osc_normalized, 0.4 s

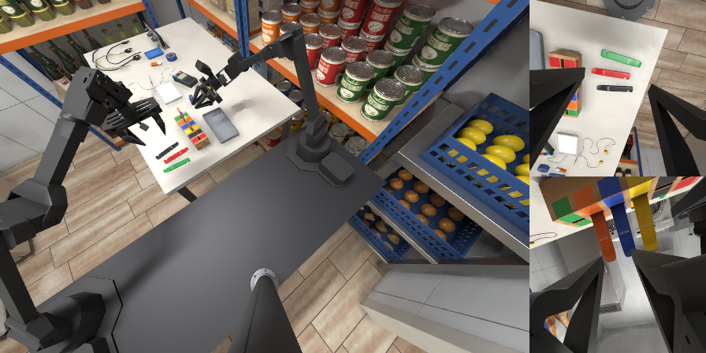R 503 -187 941, 6 94 -34, -100 8 5, 29. L 349 16 1030, -1 -4 -100, 7 100 -4, 66. Camera -159 -39 1485, 34 -27 -90, -62 -78 0

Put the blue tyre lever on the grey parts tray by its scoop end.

[-0.054, 0.215, -0.050, -0.061, -0.061, 0.121, 0.12, 0.000, 0.000, 0.000, 0.000, 0.000, 0.000, -1.00]
